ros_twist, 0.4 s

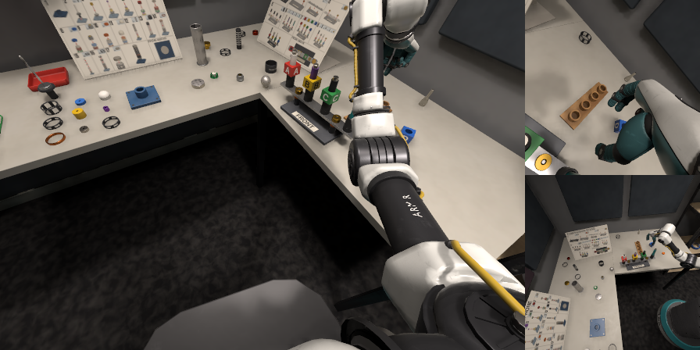R 580 -534 215, 0 0 -100, 44 -90 0, 61, tips 14 9 124, 24 84 126, 7 84 126, -10 41 66, -22 39 60. Base. Head -18 48. Camera 121 -29 542, 55 -20 -81, -31 -95 3

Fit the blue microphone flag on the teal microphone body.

twist: {linear: {x: -0.107, y: -0.205, z: -0.013}, angular: {x: 0.00, y: -0.01, z: 0.26}}
gripper: {position: 0.061}
thumb: {thumb_x: 0.000, thumb_y: 0.000, thumb_z: 0.000}
index: {index_x: 0.000, index_y: 0.000, index_z: 0.000}
middle: {middle_x: 0.000, middle_y: 0.000, middle_z: 0.000}
ring: {ring_x: 0.000, ring_y: 0.000, ring_z: 0.000}
little: {little_x: 0.000, little_y: 0.000, little_z: 0.000}
cmd_vel: {linear: {x: 0.000, y: 0.000}, angular: {z: 0.000}}
head: {pan: 0.00, tilt: 0.00}
